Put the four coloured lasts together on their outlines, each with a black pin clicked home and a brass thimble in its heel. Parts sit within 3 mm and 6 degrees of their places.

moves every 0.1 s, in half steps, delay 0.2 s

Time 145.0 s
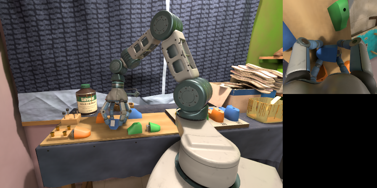C515 R470574394497596471419481445067t500457657i543500657m500543657r454500657e523473383

Rm500506500r490500500
Ri502500500r491500500
Rr492500500
Rt500500501m500500501
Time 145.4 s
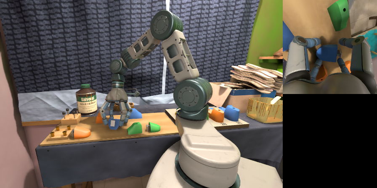C515 R470574394497596472419481444084t500449657i551500657m500551657r446500657e524473383

Rr494500501
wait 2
R500500500r496500501
R500496500
R500490500500500500500
R498482500502500500500r501500500
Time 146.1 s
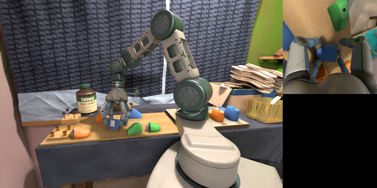C515 R470573394497596472419481444084t500449658i551500657m500551658r443500658e524472382

R500476498506500499500r506500500
R500472496510500499500
R499472494516500496500r505500500
R497474492520500496500
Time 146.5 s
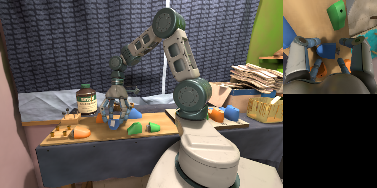C515 R470569393497597476419483444084t500449658i551500657m500551658r446500658e526471379

R495480488524500496500
R497484488526500495500
R497490486529500493500
R496494484533500492500
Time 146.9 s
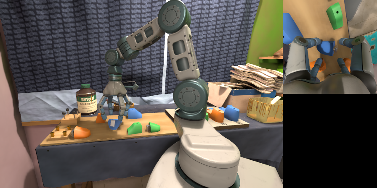C515 R469564392500600491419495442084t500449658i551500657m500551658r448500658e529468372

R496498480536500494500
R496500480538500494500t500506500i494500501m500494500r506500500
R496500482539500492500t500512500i488500501m500488500r513500500
R496502480541500492500t500512500i488500500m500488500
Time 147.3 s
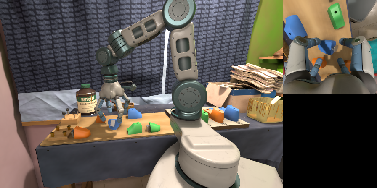C515 R469564389504599516419512443082t500450658i550500657m500550658r449500658e528466366

R496502480541500492500t500513500i487500500m500487500r513500500
R496502480541500492500t500512500i488500500m500487500r513500500
R494504481541500492500t500504498i493500498m500494498r507500498
R494506481542500494500t500505500i495500500m500495500r505500500e432520447
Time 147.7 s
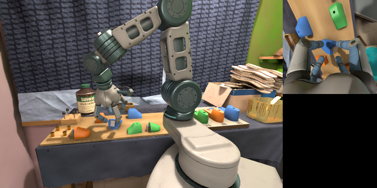C515 R468564386509590543420533450051t500466658i535500658m500536658r464500658e519467359

R496508482540500494500t500504499i494500498m500494498r506500498
R498512484538500494500t500510497i487500495m500486495r513500495
R494514485533500492500t500501499i497500499m500497499r503500499
R496514484532500495500t500498501i502500501m500502501r498500501
